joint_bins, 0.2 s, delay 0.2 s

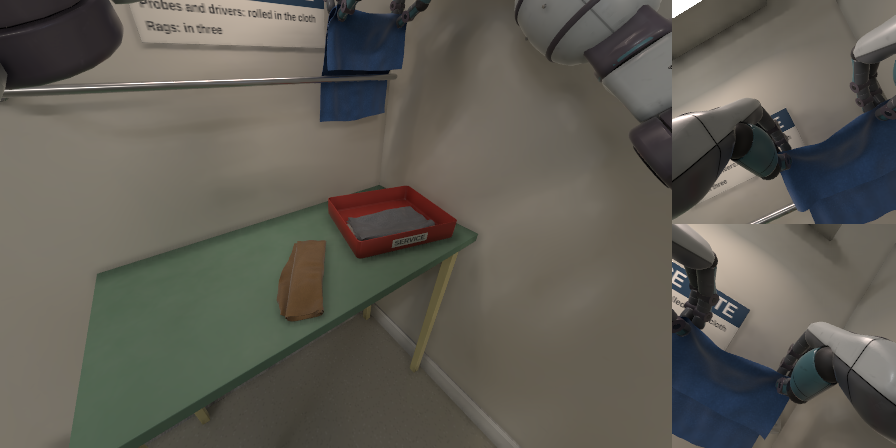R joints 139 49 -61 63 88 -49 -6, 995 -418 534, 62 23 -75, 71 23 66, 1, tips 22 49 152, 29 69 154, 6 72 153. L joints 154 -7 -85 58 36 -83 79, 937 -242 535, 67 7 -74, -71 -22 -66, 1, tips 22 -49 152, 29 -69 153, 6 -73 153. Torso joints 269. Base. Head -17 33. Camera 266 -26 437, 80 -25 -54, -29 -96 0

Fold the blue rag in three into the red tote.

132 128 130 128 128 123 129 0 128 128 128 128 128 128 128 128 128 132 127 130 126 130 126 125 0 128 128 128 128 128 128 128 128 128 128 128 128 128 128 128
